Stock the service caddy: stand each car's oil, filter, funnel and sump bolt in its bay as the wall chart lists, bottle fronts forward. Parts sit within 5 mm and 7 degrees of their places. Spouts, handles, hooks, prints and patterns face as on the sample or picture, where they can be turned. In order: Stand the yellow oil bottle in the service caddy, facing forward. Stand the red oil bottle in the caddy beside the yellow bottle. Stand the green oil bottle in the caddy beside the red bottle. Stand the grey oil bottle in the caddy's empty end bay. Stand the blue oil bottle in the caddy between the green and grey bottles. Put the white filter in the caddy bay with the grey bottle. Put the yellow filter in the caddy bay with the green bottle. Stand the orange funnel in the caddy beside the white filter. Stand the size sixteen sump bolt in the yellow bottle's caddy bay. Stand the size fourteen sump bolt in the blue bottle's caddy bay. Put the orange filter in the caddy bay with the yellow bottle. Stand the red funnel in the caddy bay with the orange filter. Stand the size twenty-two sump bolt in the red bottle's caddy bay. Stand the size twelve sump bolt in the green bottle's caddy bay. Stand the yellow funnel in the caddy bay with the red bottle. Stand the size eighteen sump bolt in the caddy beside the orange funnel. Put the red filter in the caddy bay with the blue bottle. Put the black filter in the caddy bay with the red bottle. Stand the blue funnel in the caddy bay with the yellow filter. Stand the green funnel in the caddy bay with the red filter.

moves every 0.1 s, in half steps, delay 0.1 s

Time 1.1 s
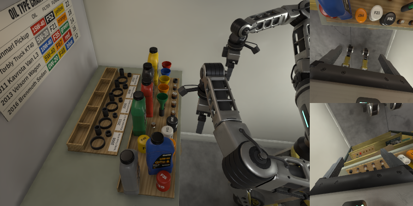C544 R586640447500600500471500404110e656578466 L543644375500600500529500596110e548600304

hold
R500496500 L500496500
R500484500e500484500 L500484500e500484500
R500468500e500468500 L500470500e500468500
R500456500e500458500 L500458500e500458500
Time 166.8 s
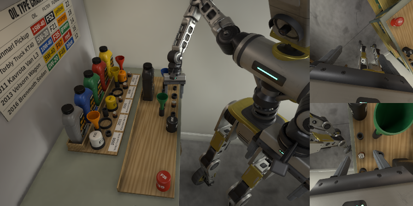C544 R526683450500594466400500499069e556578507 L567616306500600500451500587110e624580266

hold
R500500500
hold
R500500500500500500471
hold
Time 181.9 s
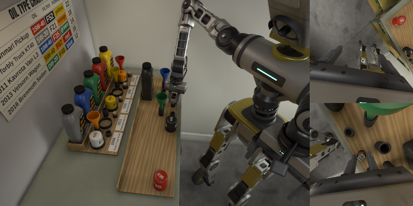C544 R525694451494598484406500534031e545585504 L567616306500600500451500587110e624580266

R500498500500440500500
R502498499500448500500
R502498499499462502500
R502500501499480502500
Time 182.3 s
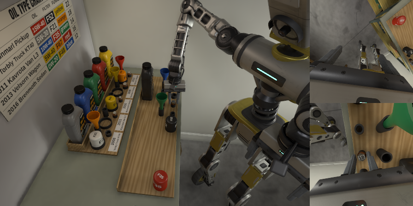C544 R526693451501598483400500496031e545585504 L567616306500600500451500587110e624580266

R499500502500494500500
hold
hold
R500500500500500500469
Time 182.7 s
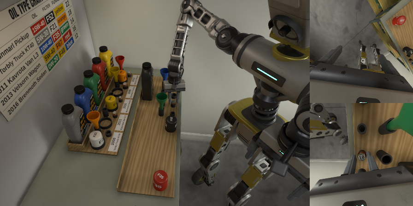C544 R526693451502598483400500490031e544584504 L567616306500600500451500587110e624580266

hold
hold
hold
R500500500500502500500
R500500500500514500500
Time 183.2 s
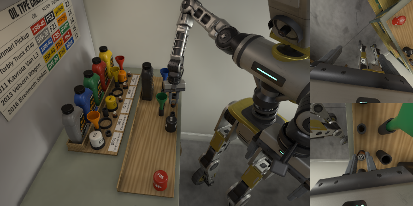C544 R526693451501598483400500491026e544584504 L567616306500600500451500587110e624580266

R500498500500530500500
R500496500500548500500
R500496500501562498500
R500496500501568498500
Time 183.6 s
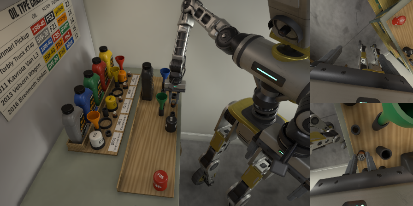C544 R525693451496598483402499518023e545584504 L567616306500600500451500587110e624580266

R500498500501570498500
R500498500501570498500
R500498500498572499500
R500498500498572499500e509514505
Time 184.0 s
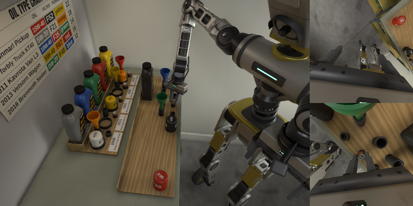C544 R525693451489599487423500564023e547585505 L567616306500600500451500587110e624580266

R500498500501570498500
R500498500501568498500
R500500500500568500500
R499500502500570500500
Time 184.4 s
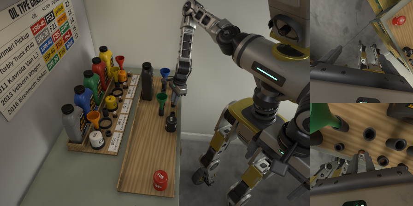C544 R525692452484598494466500594021e547588505 L567616306500600500451500587110e624580266

R499500502500570500500
R499500502500572500500
R499500502501574498500
R501500502499572498500
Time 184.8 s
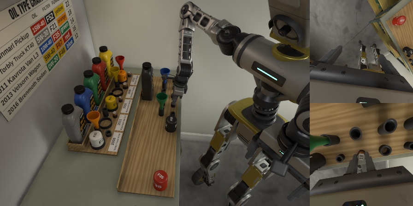C544 R525692452482598503517500599022e544591504 L567616306500600500451500587110e624580266

R501500502500572500500
R501500502500572500500
R501500504500570500500
R501500502500562500500
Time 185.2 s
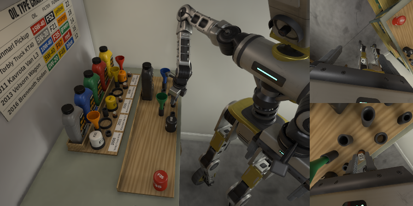C544 R525692452486598511564500577023e541594502 L567616306500600500451500587110e624580266

R501500502501548498500
R501500502501528498500
hold
hold
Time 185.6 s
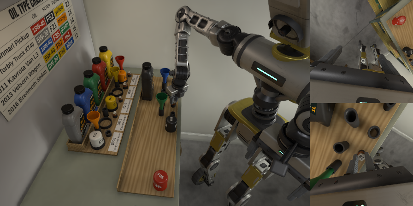C544 R525692452491599514585500553021e539595501 L567616306500600500451500587110e624580266

R501500502502498501510
hold
hold
R501500498
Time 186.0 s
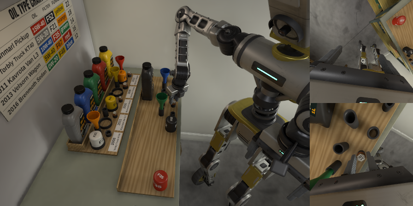C544 R525692452490598515585500553031e539595501 L567616306500600500451500587110e624580266

hold
R501502498498504499500
R501504498498510499500
R498504499500512500500
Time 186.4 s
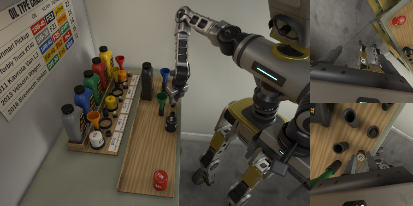C544 R525692452491598515586500552031e539595501 L567616306500600500451500587110e624580266

R498504499500512500500
R500502500500508500500
hold
hold
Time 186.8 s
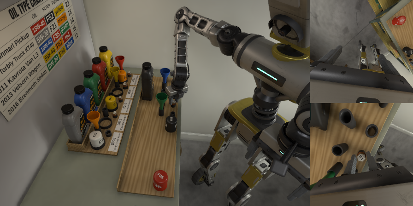C544 R525693452492598515589500545031e538596501 L567616306500600500451500587110e624580266

R501500498500500500469
hold
hold
R500500500
R500500500500498500500
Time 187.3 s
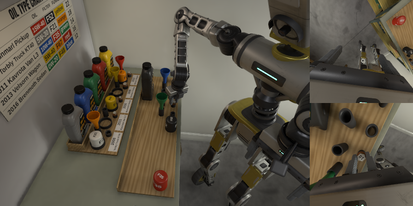C544 R525693452492598515589500545026e538596501 L567616306500600500451500587110e624580266

R500500500500490500500
R500498500500482500500
R500498500500480500500
R501496498500478500500
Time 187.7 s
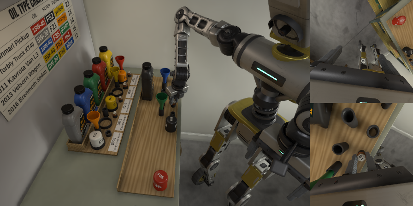C544 R525693452491598515586500552026e538596501 L567616306500600500451500587110e624580266

R500496500500478500500
R499500502500478500500
R498498501500476500500
R498498499500476500500
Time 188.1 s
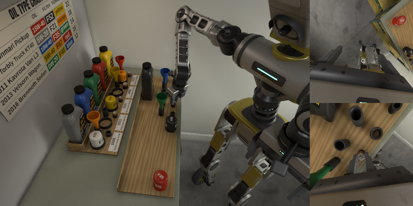C544 R525692452489598513575500566021e539595502 L567616306500600500451500587110e624580266

R498496499500476500500
R498496499500476500500
R500496500499476502500
R500496500499476502500
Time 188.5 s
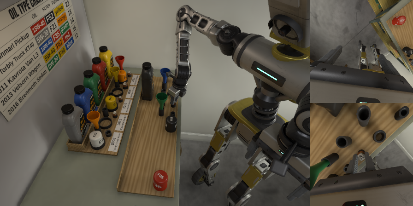C544 R525692452487599511563500577022e540594502 L567616306500600500451500587110e624580266

R500496500500476500500
R498496499500476500500
R498496499500476500500
R498496499500476500500
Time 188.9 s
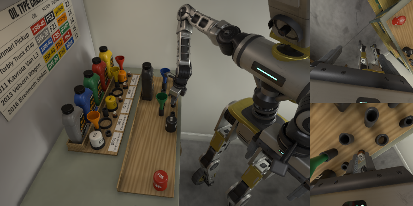C544 R525692452486599509552500586022e541593503 L567616306500600500451500587110e624580266

R500496500499476502500e511500505
R500496500499476502500
R500496500500476500500
R501496498500476500500
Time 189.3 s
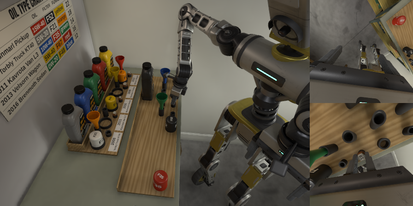C544 R525692452484599506537500593022e543593504 L567616306500600500451500587110e624580266

R501496498499476502500
R501496498499476502500
R501496498500476500500
R501496498500476500500
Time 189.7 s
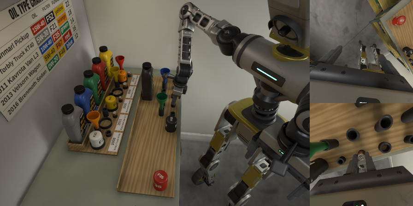C544 R525692452483598503521500598023e544591504 L567616306500600500451500587110e624580266

R501496498500478500500
R501496498500478500500
R501496498500476500500
R501496498500476500500
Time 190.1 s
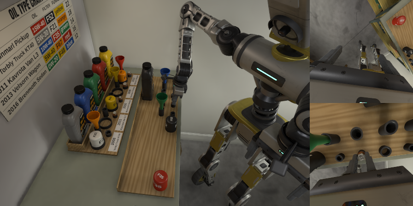C544 R525692452483599501503500600023e545590504 L567616306500600500451500587110e624580266

R501496498499476502500
R501498498499476502500
R501498498498476499500
R501498498498478499500
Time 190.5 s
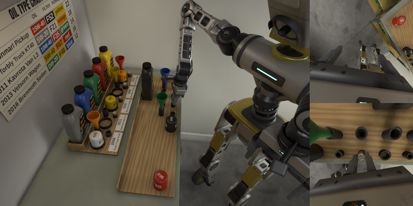C544 R525692452482598498488499599023e546589505 L567616306500600500451500587110e624580266

R501498498500478500500
R501498498500476500500
R501498498500476500500
R501498498500478500500
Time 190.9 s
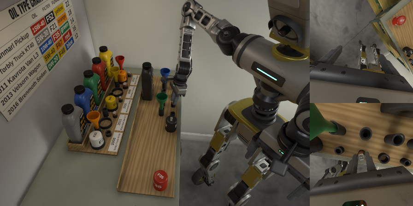C544 R525692451484599495469500595023e546588505 L567616306500600500451500587110e624580266

R501498498498478499500
R501498498498478499500
hold
R501498498499496502500
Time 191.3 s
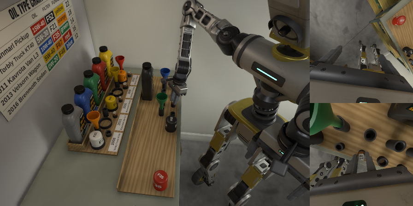C544 R525692451485599492455500589023e547587505 L567616306500600500451500587110e624580266

hold
hold
R501500498500500500510
R501500498500498500508
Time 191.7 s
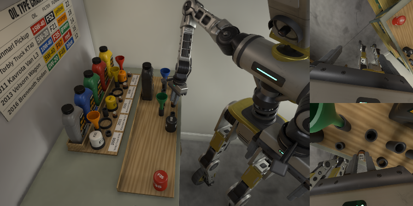C544 R525692451484598492454500589023e547587505 L567616306500600500451500587110e624580266

R500502500500486500500
R501502502500472500500
R501502502500460500500
R499502502500454500500e504494501
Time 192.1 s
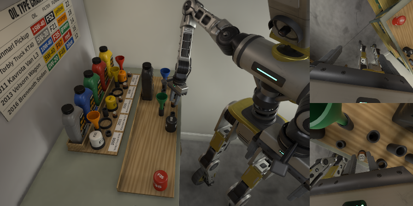C544 R525692451486598490441500581031e547586505 L567616306500600500451500587110e624580266

R499502502500470500500
R499500502500490500500
hold
R500500500
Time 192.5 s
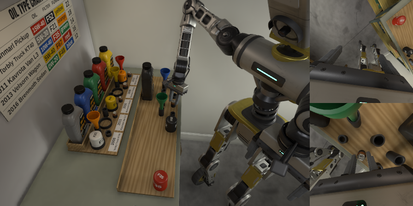C544 R525692451488598487427500569031e547586505 L567616306500600500451500587110e624580266

R500500500500500500469
hold
hold
hold
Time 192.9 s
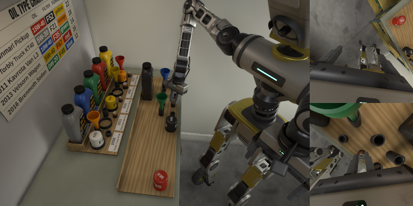C544 R525692451488598487427500569020e548585505 L567616306500600500451500587110e624580266

hold
R500500500500492500500
R500498500500484500500
R500498500500478500500
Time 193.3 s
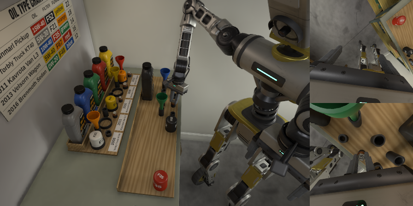C544 R525692451489599487425500566020e548585505 L567616306500600500451500587110e624580266

R500496500500476500500
R500494500500478500500
R500494500499478502500
R500492500499476502500
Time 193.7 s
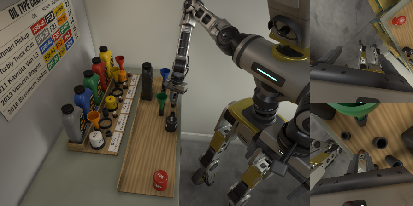C544 R525692451491599486416500555020e547585505 L567616306500600500451500587110e624580266

R500492500499476502500
R500492500499476502500
R500492500499476502500
R500492500500478500500
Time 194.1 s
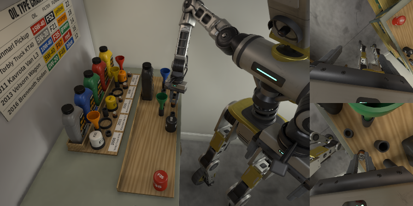C544 R525692451493598484409500541021e547584505 L567616306500600500451500587110e624580266

R500492500500478500500
R500492500499476502500
R500490500499476502500
R500490500499476502500
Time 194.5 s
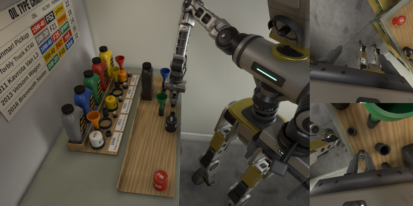C544 R525692451496598483404501527021e546584504 L567616306500600500451500587110e624580266

R500492500499476502500
R500492500500478500500
R500492500500476500500
R500490500499476502500
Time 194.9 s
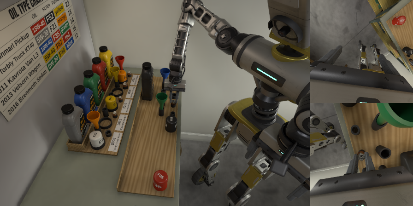C544 R525692451499598483400501510021e546583504 L567616306500600500451500587110e624580266

R500492500499476502500
R500492500500476500500
R500492500502478501500
R500492500501478502500
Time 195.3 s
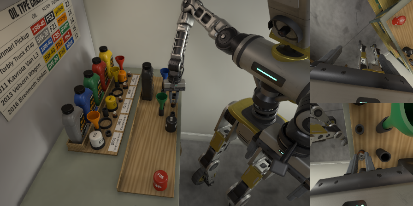C544 R526692451501598483400501496021e545583504 L567616306500600500451500587110e624580266

R500492500499478502500
R500492500500478500500e507500504
R500492500500476500500
R500492500499476502500
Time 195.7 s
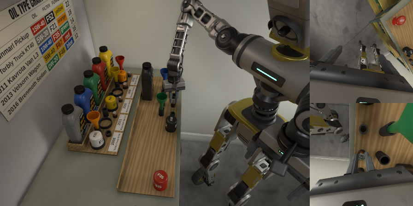C544 R526692451504599483402501481021e545584504 L567616306500600500451500587110e624580266

R500492500499476502500
R500492500500478500500
R500492500500478500500
R500492500499476502500
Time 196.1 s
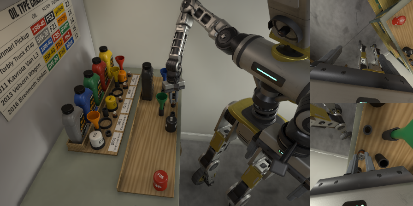C544 R526692451506599484406501466021e545584504 L567616306500600500451500587110e624580266

R500492500499478502500
R500492500500478500500
R500492500500476500500
R500492500500476500500
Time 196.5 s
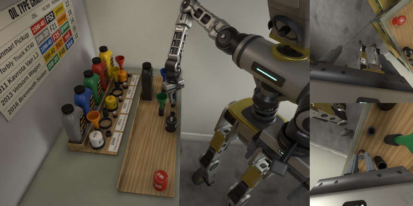C544 R526692451509598485412500452021e544585504 L567616306500600500451500587110e624580266

R500492500500478500500
R500492500500478500500
R500492500500478500500
R502492501500478500500
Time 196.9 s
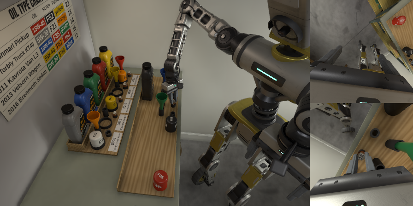C544 R526691451511598486420500440021e543585503 L567616306500600500451500587110e624580266

R502492501500476500500
R502494501500476500500
R502494501500480500500
R502494501500486500500
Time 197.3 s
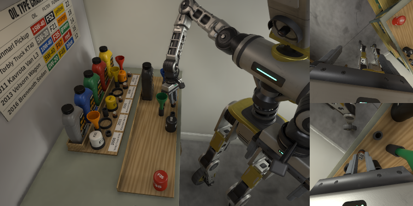C544 R526691451513598488431500428022e543586503 L567616306500600500451500587110e624580266

hold
hold
R502496501
R502500501
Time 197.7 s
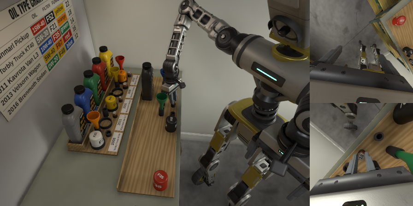C544 R526691451513599489434500425022e543586503 L567616306500600500451500587110e624580266

hold
hold
R502500501500500500510
hold
hold
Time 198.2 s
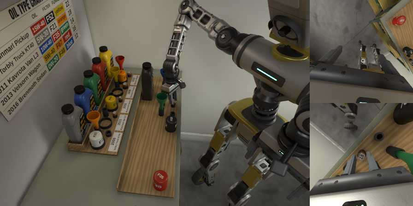C544 R526691452513599489434500425032e542586503 L567616306500600500451500587110e624580266

hold
R498500499500502500500
R498502499500512500500
R499504498500522500500
R500504500500526500500
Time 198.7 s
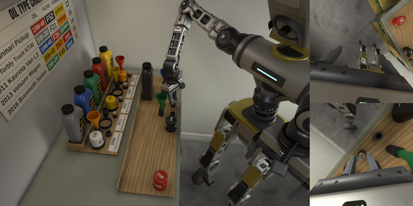C544 R526692451512599488428500431032e543586503 L567616306500600500451500587110e624580266

R500502500500526500500
R500500500500516500500
R500500500
hold
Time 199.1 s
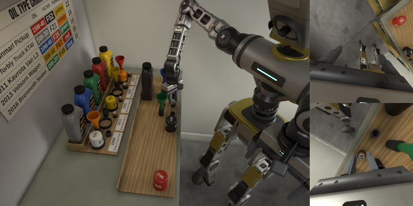C544 R526692451510599486420500440032e543586503 L567616306500600500451500587110e624580266

hold
R500500500500500500468
hold
hold
hold
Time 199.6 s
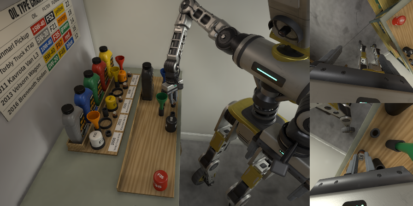C544 R526692451510599487420500440020e543586503 L567616306500600500451500587110e624580266

R500502500498506499500
R500500500498514499500
R500498500500520500500
R500496500500522500500
R500494500500524500500
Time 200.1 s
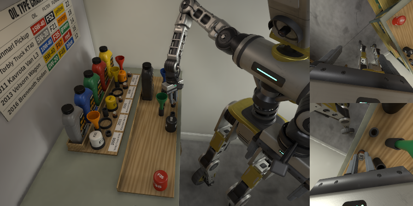C544 R526692451509598485415500448020e544585503 L567616306500600500451500587110e624580266

R501494498500524500500
R501492498500524500500
R500490500500524500500
R500488500500522500500
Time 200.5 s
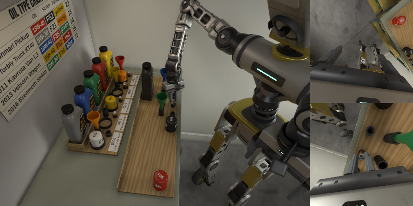C544 R526692451507599484408500460020e544584503 L567616306500600500451500587110e624580266

R501488498500522500500
R501488498500524500500
R501488498498524499500
R501488498498522499500
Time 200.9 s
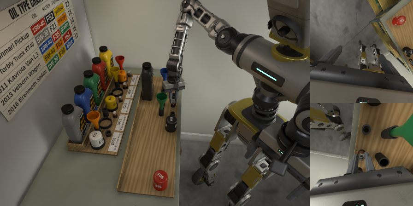C544 R526692451504599484403500475020e545584504 L567616306500600500451500587110e624580266

R500488500500522500500
R500488500500524500500
R500488500500524500500
R501488498500524500500
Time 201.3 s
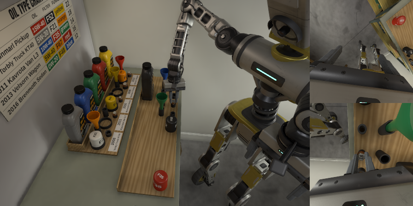C544 R526692451502599483401500490021e545583504 L567616306500600500451500587110e624580266

R499488498500522500500
R499488498498522499500
R498488499498524499500
R498488499500524500500
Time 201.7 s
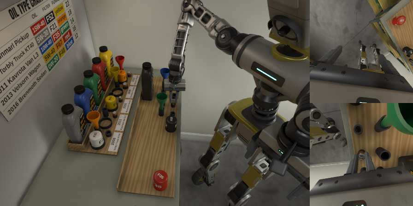C544 R525692451499599483400500505021e546583504 L567616306500600500451500587110e624580266

R498488499500524500500
R498490499500524500500
R498490499500522500500
R498490499500522500500
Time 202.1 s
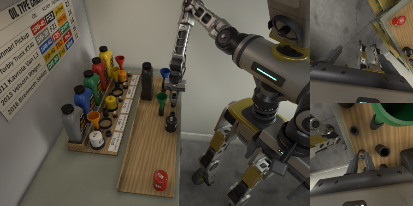C544 R525691451497599483402501521021e546583504 L567616306500600500451500587110e624580266

R498490499499524502500
R498490499499524502500
R498490499500524500500
R500490500500522500500e515500506
